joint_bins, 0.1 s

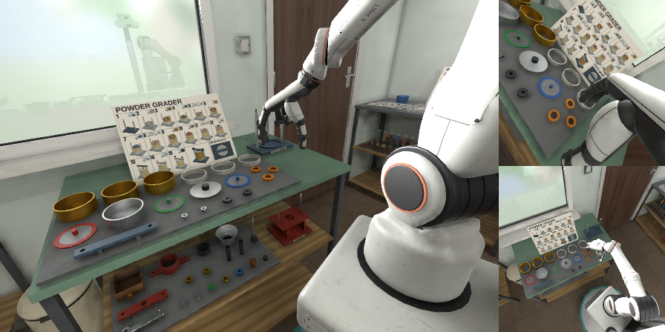R joints 35 -13 131 24 43 -79, 466 -173 146, -1 -8 -100, 99 13 -2, 114, tips 21 -1 176, 33 134 178, 9 134 178, -14 57 94, -31 56 84. Torso joints 405. Base. Camera 56 403 392, 63 -64 -43, -73 -68 -6

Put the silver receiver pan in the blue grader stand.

114 132 125 123 120 145 214 128 128 128 128 128 128 128 128 128 128 128 128 128 128 128 128 128 128 128
